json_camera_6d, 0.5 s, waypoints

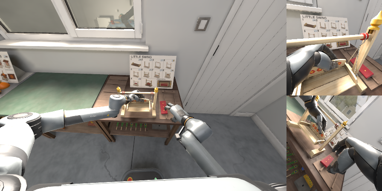R 169 117 611, -9 29 95, -37 -90 23, 54, tips 17 11 123, 27 81 125, 6 82 125, -13 40 66. L -5 31 707, 67 46 58, -9 83 -55, 0, tips 17 -39 124, 24 -56 125, 6 -55 124, -13 -54 121. Base. Camera 1418, 0 -67 -74
{"right": {"position": [0.169, 0.117, 0.611], "rotation": [-0.925, 0.329, -0.190, -0.368, -0.900, 0.234], "gripper": 0.054, "thumb": [0.017, 0.011, 0.123], "index": [0.027, 0.081, 0.125], "middle": [0.006, 0.082, 0.125], "ring": [-0.013, 0.040, 0.066]}, "left": {"position": [-0.005, 0.031, 0.707], "rotation": [0.733, -0.316, -0.602, -0.093, 0.831, -0.549], "gripper": 0.000, "thumb": [0.017, -0.039, 0.124], "index": [0.024, -0.056, 0.125], "middle": [0.006, -0.055, 0.124], "ring": [-0.013, -0.054, 0.121]}, "base": [0.000, 0.000, 0.000]}

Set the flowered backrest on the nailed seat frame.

{"right": {"position": [0.169, 0.117, 0.611], "rotation": [-0.925, 0.329, -0.190, -0.368, -0.900, 0.234], "gripper": 0.054, "thumb": [0.017, 0.011, 0.123], "index": [0.026, 0.082, 0.125], "middle": [0.006, 0.083, 0.125], "ring": [-0.013, 0.040, 0.066]}, "left": {"position": [-0.005, 0.031, 0.709], "rotation": [0.736, -0.325, -0.593, -0.094, 0.819, -0.566], "gripper": 0.000, "thumb": [0.019, -0.058, 0.117], "index": [0.023, -0.045, 0.121], "middle": [0.006, -0.046, 0.120], "ring": [-0.013, -0.053, 0.121]}, "base": [0.000, 0.000, 0.000]}
